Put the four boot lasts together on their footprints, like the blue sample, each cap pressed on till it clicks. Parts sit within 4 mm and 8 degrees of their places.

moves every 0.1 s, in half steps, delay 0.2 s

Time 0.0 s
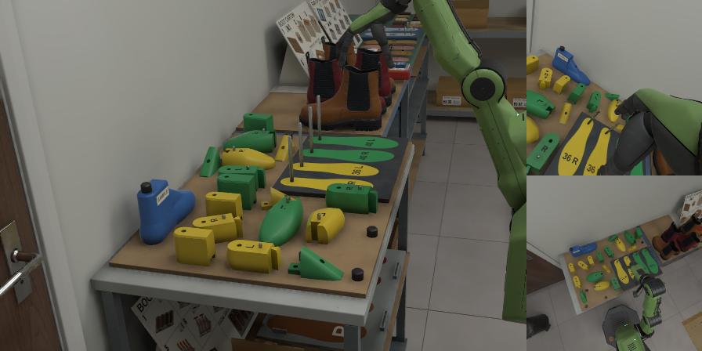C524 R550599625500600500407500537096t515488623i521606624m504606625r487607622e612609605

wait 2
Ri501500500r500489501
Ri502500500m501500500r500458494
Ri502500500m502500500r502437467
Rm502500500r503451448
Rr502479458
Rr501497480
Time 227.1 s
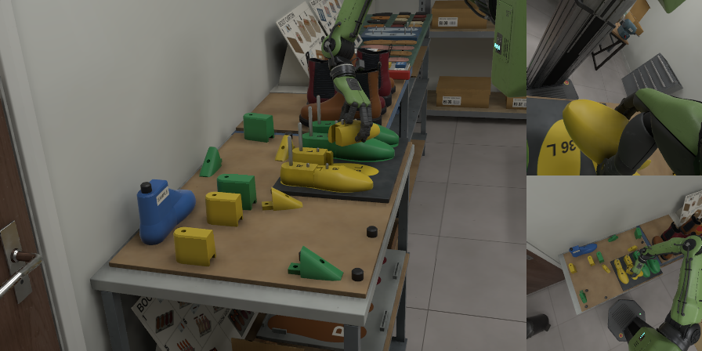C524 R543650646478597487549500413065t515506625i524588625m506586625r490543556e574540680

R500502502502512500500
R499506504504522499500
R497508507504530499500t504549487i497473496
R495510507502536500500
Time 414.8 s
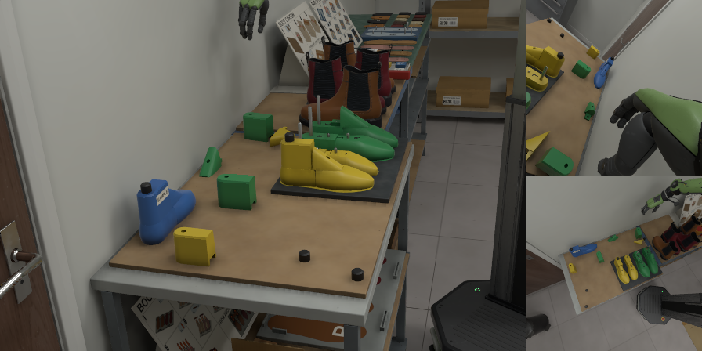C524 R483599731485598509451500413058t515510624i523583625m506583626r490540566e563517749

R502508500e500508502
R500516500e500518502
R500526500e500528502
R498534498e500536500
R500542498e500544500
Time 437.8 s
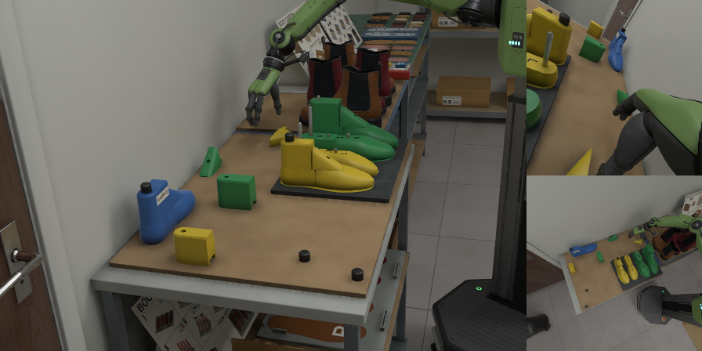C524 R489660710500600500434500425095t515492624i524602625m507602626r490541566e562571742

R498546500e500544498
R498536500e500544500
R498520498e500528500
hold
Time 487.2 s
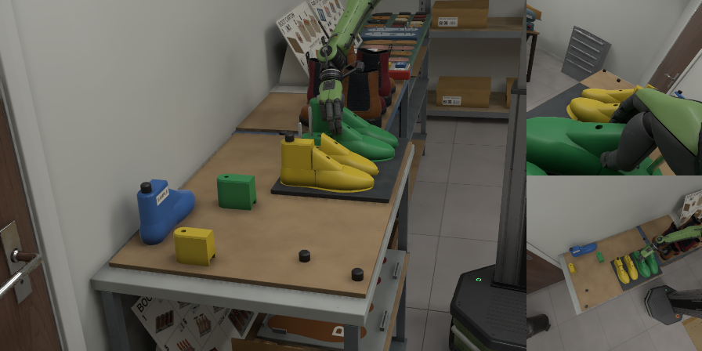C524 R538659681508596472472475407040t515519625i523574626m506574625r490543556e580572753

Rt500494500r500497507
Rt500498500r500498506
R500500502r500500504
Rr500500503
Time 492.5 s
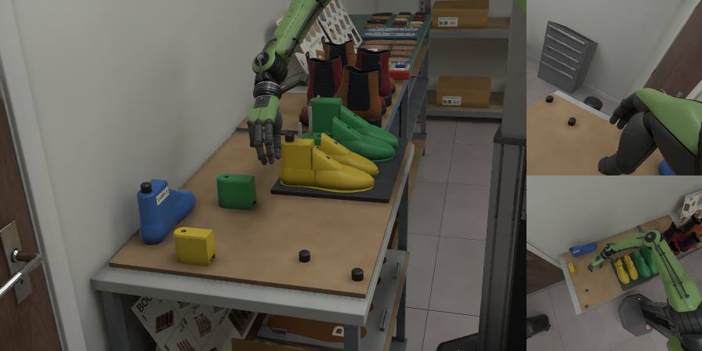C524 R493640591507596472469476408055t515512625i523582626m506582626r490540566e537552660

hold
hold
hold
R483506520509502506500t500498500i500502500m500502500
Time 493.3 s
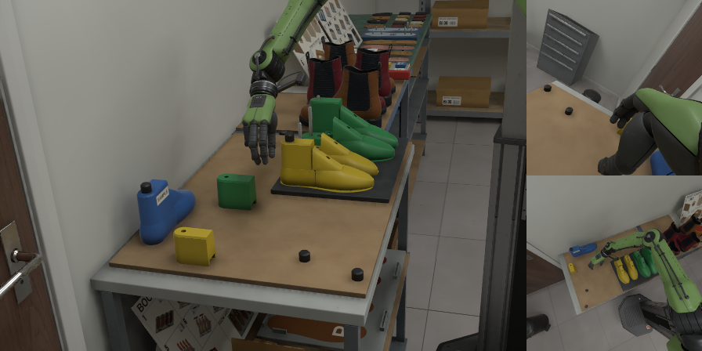C524 R487641599500598482469483407058t514510625i523583626m506583626r490540566e536550659

R436500571530502521500
R451496554523500516500
R468494537516500511500
R483496518
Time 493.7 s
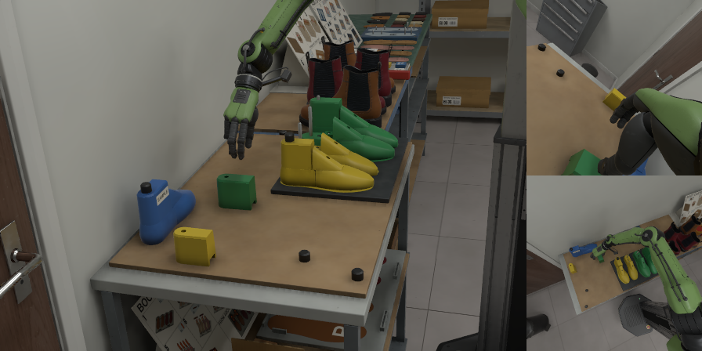C524 R473642614486599502469497405058t514510625i523583626m506583626r490540566e534545656

hold
R500500500
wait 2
R502508500e500508500
R500522500e500522500
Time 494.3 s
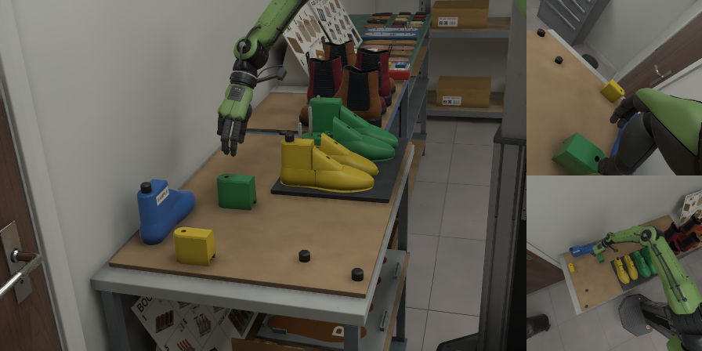C524 R471641617484599505469500405058t514510625i523583626m506583626r490540566e534544655

R500538500e500538500
R498550500e500546502
R500560498e503552506
R500556498e503550504
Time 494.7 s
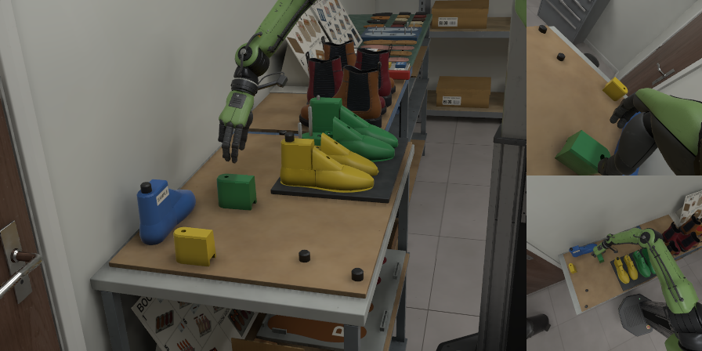C524 R471650617483598505469500405058t514510625i523583626m506583626r490540566e534551656

R498552498e500546502
R496548499500498498500e500546500
R496548499e500546500
R496548499e500546500
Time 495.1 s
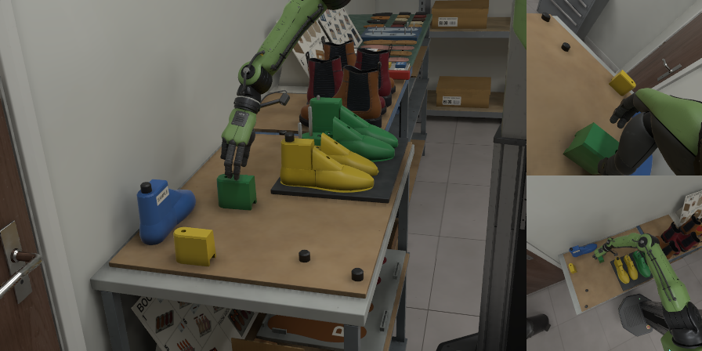C524 R472659617483598505469500405058t514510625i523583626m506583626r490540566e534562656

R498546498e500544498
R498536498e497538494
R498520498e497522494
hold
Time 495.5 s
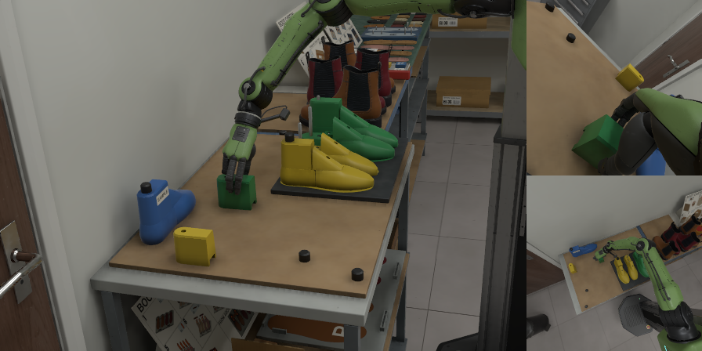C524 R471668617483599505469500405058t514510625i523583626m506583626r490540566e534571656

hold
hold
hold
Rt501501500i500499500m500499500
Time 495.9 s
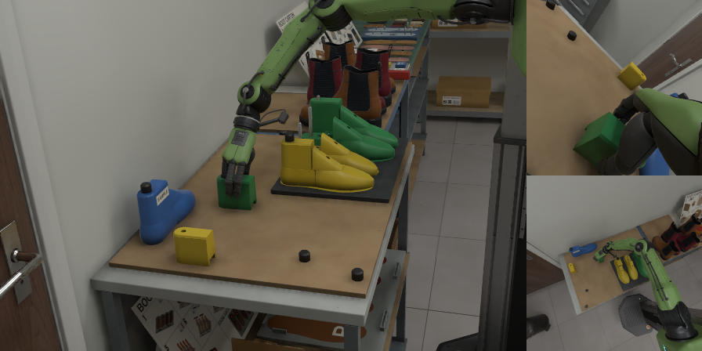C524 R471669617484599505470500405058t514510625i523583626m506583626r490540566e534572655

Rt501505500i500495500m500495500
hold
Rt500504500i500495500m500495500
Rt500504500i500495500m500495500
Rt500504500i500495500m500494500
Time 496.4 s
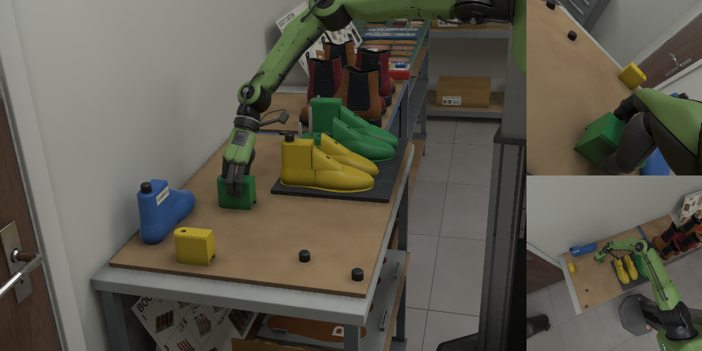C524 R471669617484599505470500405049t515514625i523578626m506578626r490540566e534572655

Rt500504500i500495500m500494500
Rt500499500i500495500m500499500
Rt500511498i500495499m500495498
Rt502530492i499487497m499487495r500500498
Rt505546483i498480494m499479492r500500497
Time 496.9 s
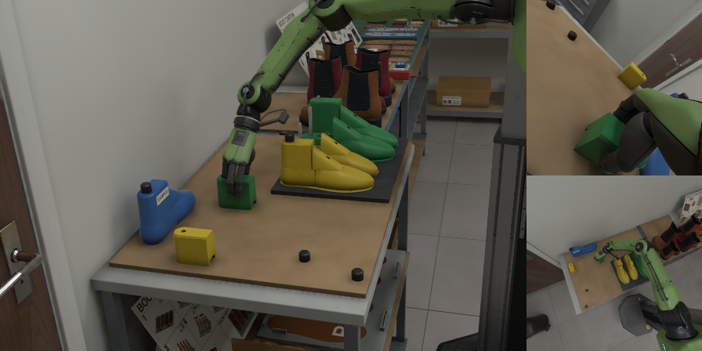C524 R471669617484599505470500405042t515516625i524573626m506574626r490540566e534572655

Rt505546481i498478493m499478491r500500497
Rt505547480i497475492m499476490r500500497
Rr500500497
Rr500500497
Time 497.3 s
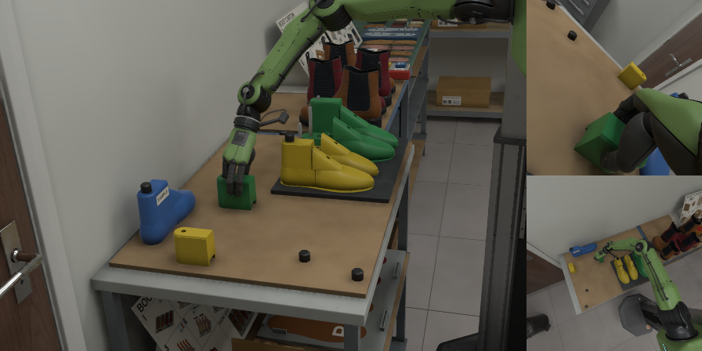C524 R471669617484599505470500405039t515519624i524573625m506573625r490540563e534572655

Rr500500497
R500496500
R500484500r500501498e500484500
R500466500e500468498
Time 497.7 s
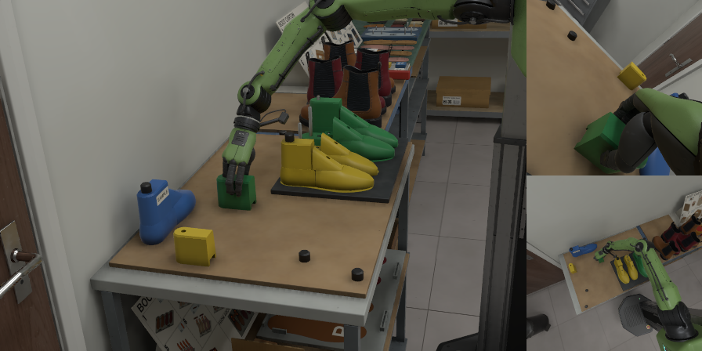C524 R471669617484599505470500405038t515519624i523573625m505573625r490540559e534572655

R502450500e497454496
R504438499r500501499e497448494
R504440499e497450494
R504446501e500452498
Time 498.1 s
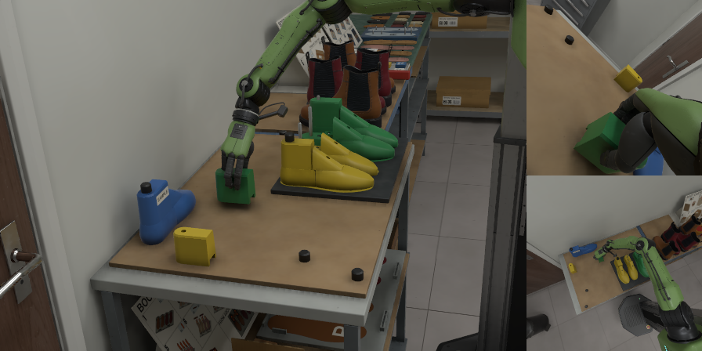C524 R471662617484599505470500405038t515519624i523573625m505573625r490541557e533563655

R504450501t504546480m500476491r499501499e500454500
R504448501e500454498
R506450501e500454498
R506458501e503458504
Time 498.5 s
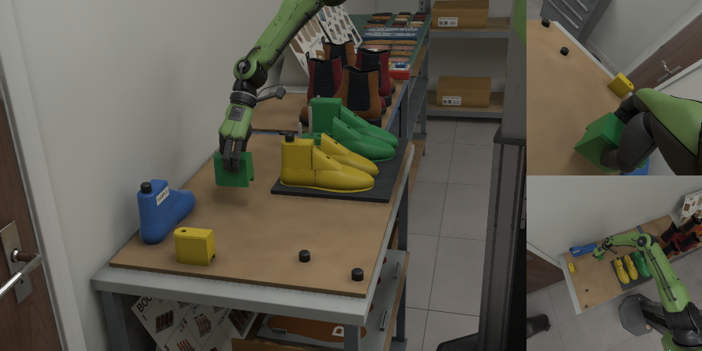C524 R471651617485599505470500405038t515519624i523573625m505573625r490542556e533553655

R506474501e503472506
Re500490502
hold
hold
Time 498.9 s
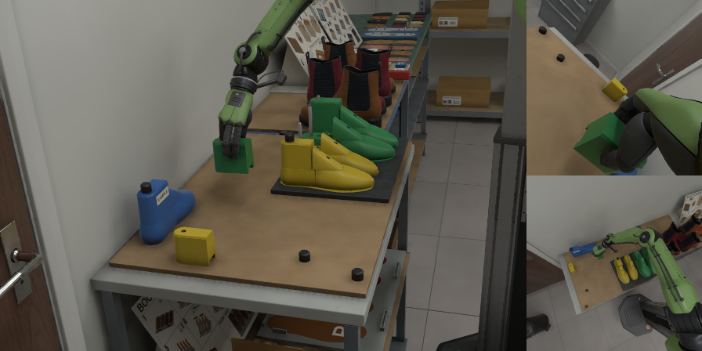C524 R472644617484599505470500405038t515519624i523573625m505573625r489543556e534547656

R498498498
hold
R505494483500496502500
R514488457500486502500
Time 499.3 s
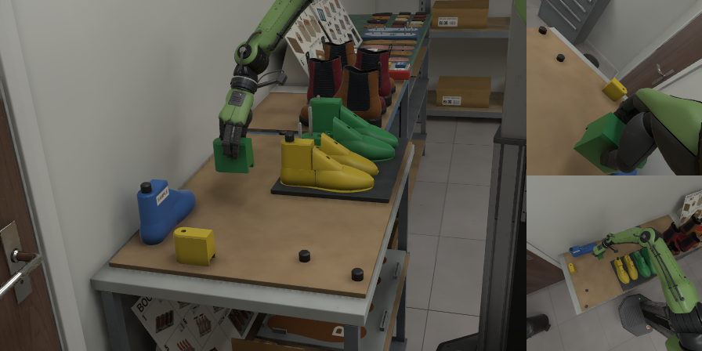C524 R471644617484599505470500405038t515519624i523573625m505573625r489543556e534547656

R525480428498478500500
R533476410498472500500
R542472404498468502500
R549472407498466502500
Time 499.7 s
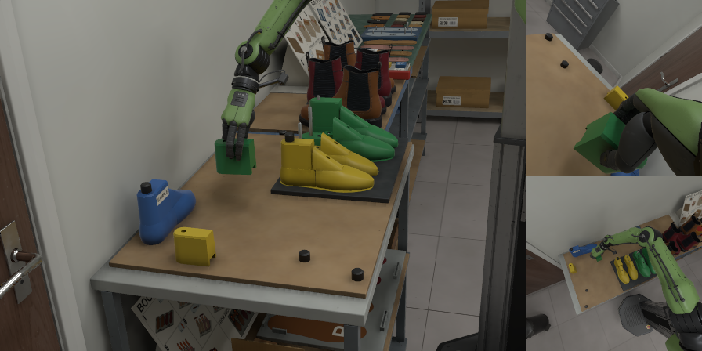C524 R475642606483598502480499402038t515519624i523573625m505573625r489543556e531543651

R554472410498466502500
R559472415498466500500
R564472418500466500500
R570472421500464500500
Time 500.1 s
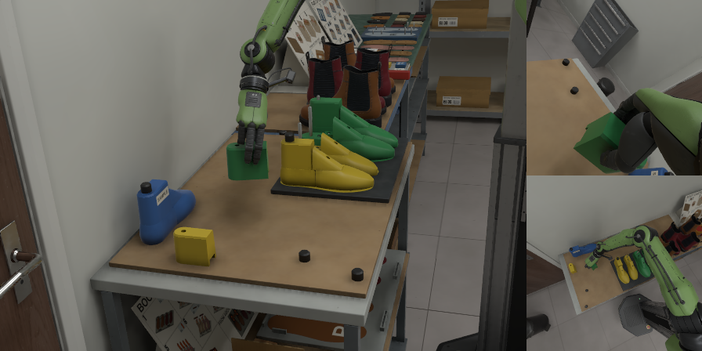C524 R485636587481598497505498400038t515519624i523573625m505573625r489543556e529537644

R575472426500464500500
R581472433500464502500t503546480
R586472440500464502500
R590474448500462500500
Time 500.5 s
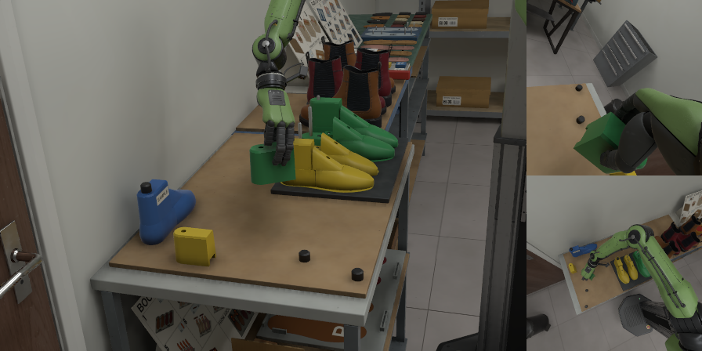C524 R500631571482598493530499405038t515519624i523573625m505573625r489543556e527529635

R581478458500466500500
R560482472500476500500
R536488485500486500500
hold
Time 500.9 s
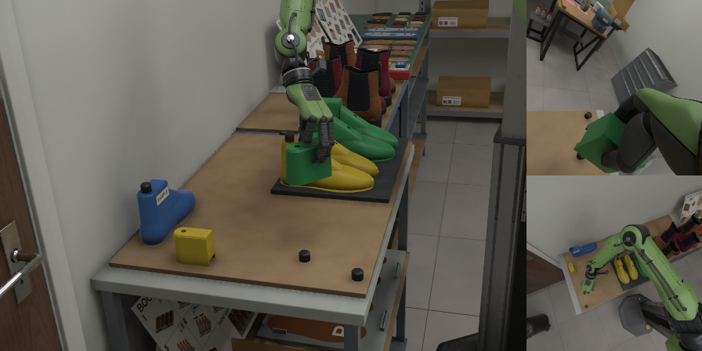C524 R518626560483598489554500416038t514519624i523573625m505573626r489543556e527523628

hold
hold
hold
hold
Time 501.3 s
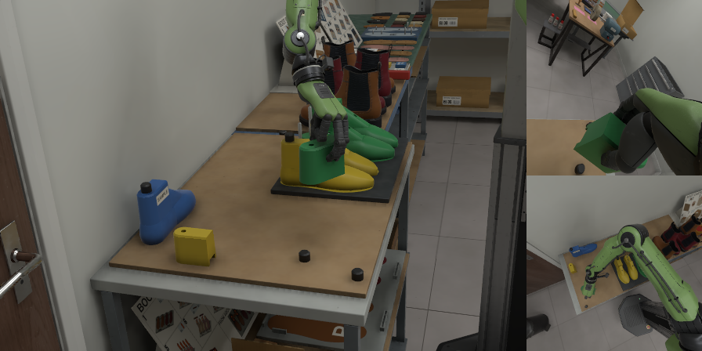C524 R520626559484598489556500417038t514519624i523573625m505573626r489543556e527522627

B500500495
B500500485
B500500473
B500500463
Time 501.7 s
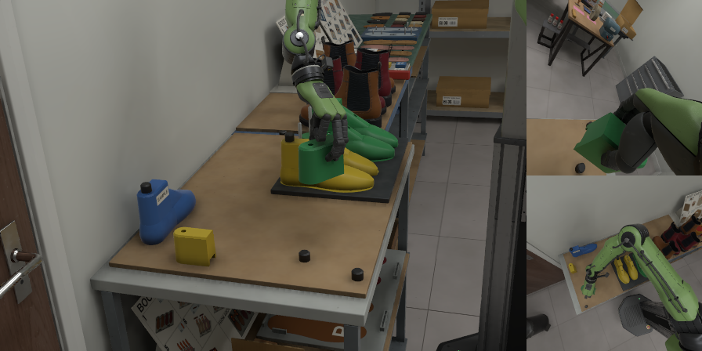C524 R519626561484598489555500416038t514519624i523573625m505573626r489543556e527522629

B500500454
R500500502 B500500445
B500500437
B500500430
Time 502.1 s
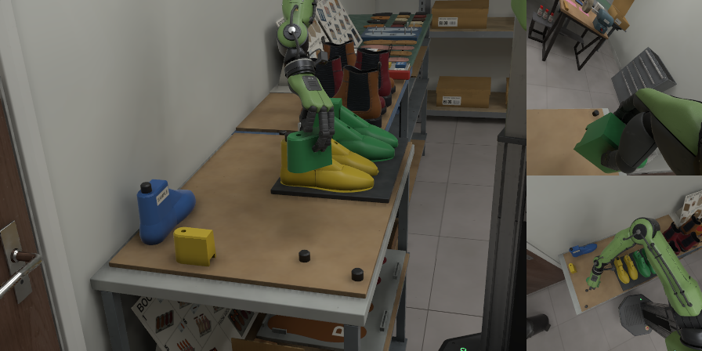C524 R513626579483598491544500410038t514519624i523573625m505573626r489543556e530523645

R500498502 B500500426
B500500422
B500500418
B500500417
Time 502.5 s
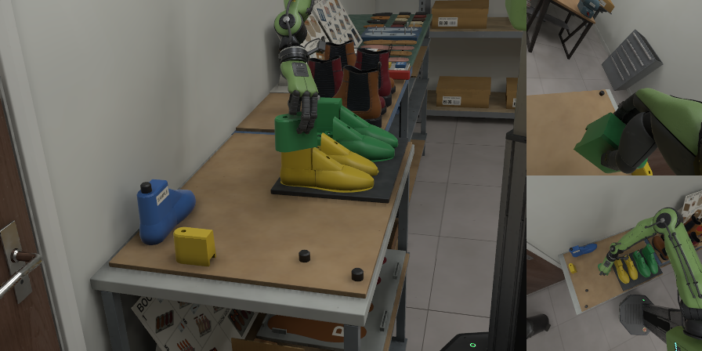C524 R509626611481598495524500403038t514519624i523573625m505573626r489543556e539523672

B500500417
B500500419
B500500422
B500500427
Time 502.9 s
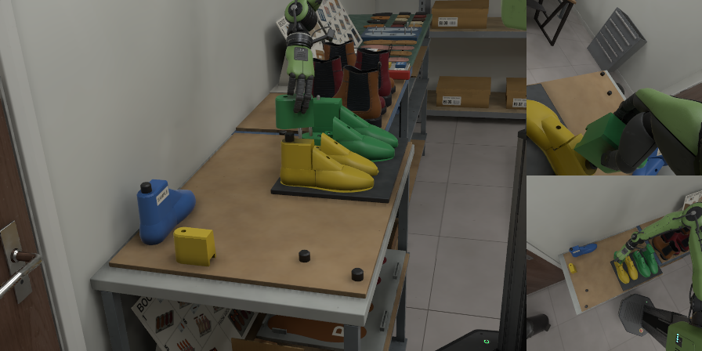C524 R512626646481598500500500400038t514519624i523573625m505573626r489543556e556523698

B500500433
B500500441
B500500449
R499498496 B500500457
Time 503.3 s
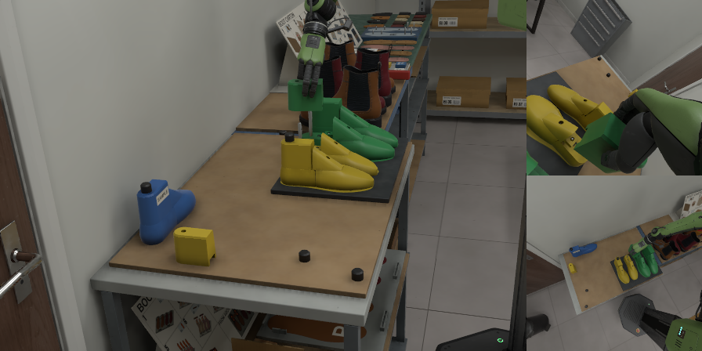C524 R522626674481598503480499402038t514519624i523573625m505573626r489543556e575523716

B500500467
R499498496 B500500477
R499498496 B500500488
Rt505546481m500475490
